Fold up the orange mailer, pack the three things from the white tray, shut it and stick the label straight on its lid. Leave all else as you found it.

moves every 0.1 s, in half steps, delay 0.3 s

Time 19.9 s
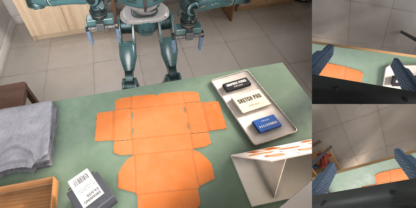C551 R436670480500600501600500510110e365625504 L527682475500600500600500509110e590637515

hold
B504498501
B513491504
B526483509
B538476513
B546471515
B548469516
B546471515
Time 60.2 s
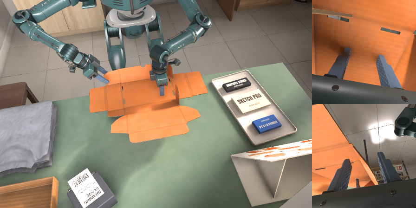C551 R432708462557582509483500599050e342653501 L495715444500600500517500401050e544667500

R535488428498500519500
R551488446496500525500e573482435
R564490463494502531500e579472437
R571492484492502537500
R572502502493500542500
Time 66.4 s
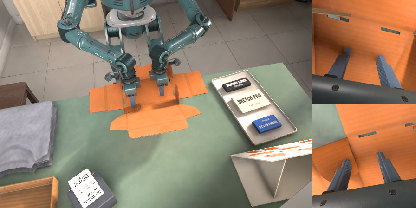C551 R464711428500600499484501599050e403646470 L495715444500600500517500401050e544667500

R488492499
R468466506
R442452506
R424458500e425472506
R425456496502500501540e436470508
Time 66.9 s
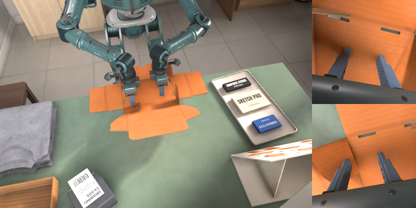C551 R461708428500600499484501599050e399644470 L495715444500600500517500401050e544667500

R445430490502500501540e456460509
R469424491502500501540
R488456493502500501540
R498492496502500501534
hold
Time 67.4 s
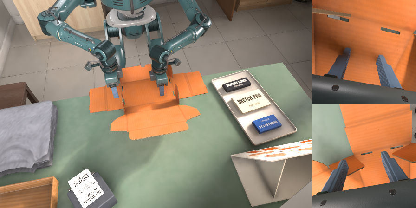C551 R446691428500600499484501599072e385635472 L495715444500600500517500401050e544667500

hold
hold
hold
R527504475503500500500
R550506458509500502500
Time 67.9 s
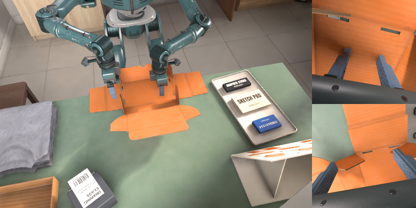C551 R445690428500600499484501599106e385634472 L495715444500600500517500401050e544667500

R542522464522500504500
R518538483534500506500
R502534494528500504500
hold
R501506496502500501500
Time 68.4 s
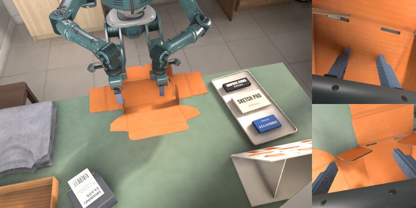C551 R452693422498599513484486598106e403638470 L495715444500600500517500401050e544667500

R501504496
hold
R500504497
R498504516
R495504536
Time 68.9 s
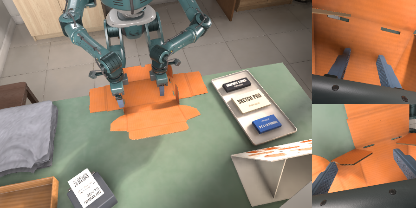C551 R452694422497598518484481597106e407639470 L495715444500600500517500401050e544667500

R492502544498500499500
R492504540497500500500e446490504
R493508535500500500500
R493510535
R493512535507500500500
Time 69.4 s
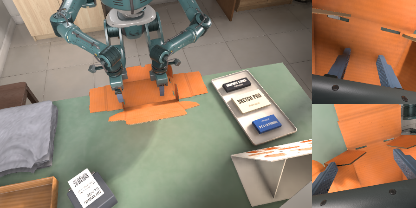C551 R451693431497599515484485597106e396638470 L495715444500600500517500401050e544667500

R494516534509500502500
R496524532502500501500
R496530532493500500486
R497532518494500498500
R499526502500500500476
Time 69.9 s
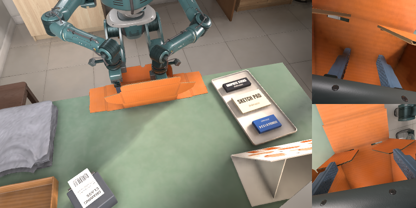C551 R450694440497599515484485598106e388638471 L495715444500600500517500401050e544667500

R500524493502500501500
R500522493500500500483
R502524491497500500500
R500522490496500499487
R500524490490500500500
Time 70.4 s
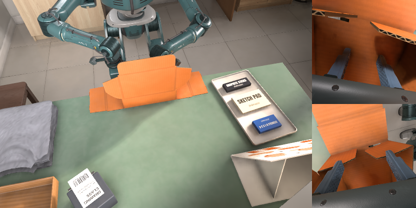C551 R449697441499599510484490598071e385639472 L495715444500600500517500401050e544667500

R499522492487500500488
R500522493488498499500
R500518493491498498500
hold
R500518497499500502500
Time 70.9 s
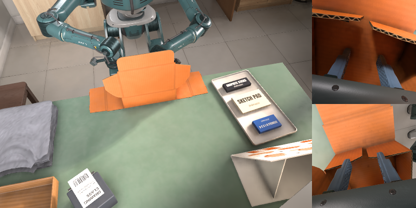C551 R450699439500600502484498599047e384639472 L495715444500600500517500401050e544667500

hold
hold
L500488500500498500486
L500440503499492502500
L501406508485472509500
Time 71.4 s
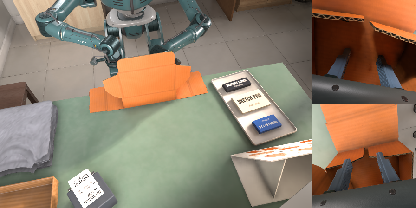C551 R450699439501600498484503599047e383639473 L495715444500600500517500401050e544667500

L504408521476450515500
L508428526473436519500e562500535
L511444526470432522500
L515466524470432522500
L519486522470430522500
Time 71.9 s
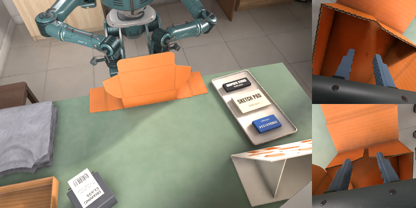C551 R450699439501600498483502599047e382639473 L496696448493599485547490412036e554664504

L520496520470430522500
L521500521470430522500
L523502523471430521500
L524504521471432521500
L525508514473438519500
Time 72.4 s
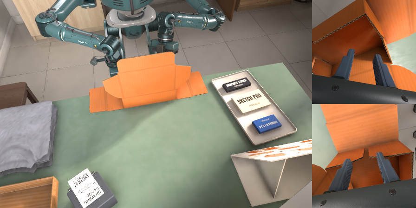C551 R450699439501600498483502599047e382639473 L500691454493588453591486461036e564671515

L523516503477446517500
L519534485484462511500
L514550465491478505500
L512560451
L511562446
